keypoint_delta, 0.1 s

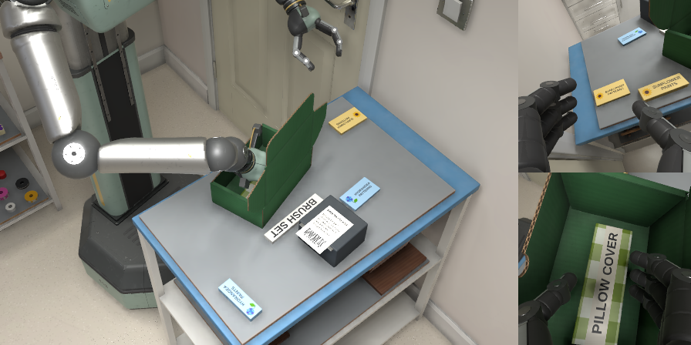R 5 1292 1038, 31 83 46, 93 -17 -31, 63, tips 0 -43 145, 23 37 146, 0 38 147, -23 37 147. L 169 1191 1351, 48 50 -72, -87 36 -33, 66, tips 0 43 145, 23 -41 147, 0 -41 147, -23 -41 147. Base. Camera 2137, 0 78 63, 100 0 0

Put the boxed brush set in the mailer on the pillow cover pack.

R479461481526495495488496509t500512500i500489500m500489500r500489500 L499500500497501499505498502t500499500i500500500m500500500r500500500
